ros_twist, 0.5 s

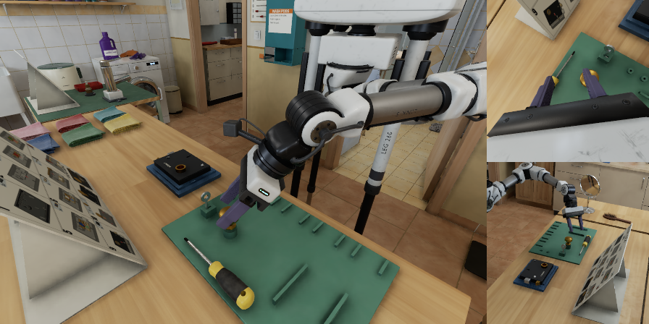R 787 -53 123, 33 -51 -80, -84 -54 0, 56. Base. Camera 1050 165 435, -70 -48 -52, -56 83 -1

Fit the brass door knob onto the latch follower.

twist: {linear: {x: -0.056, y: -0.039, z: -0.021}, angular: {x: 0.17, y: 0.13, z: 0.43}}
gripper: {position: 0.056}
cmd_vel: {linear: {x: 0.000, y: 0.000}, angular: {z: 0.000}}
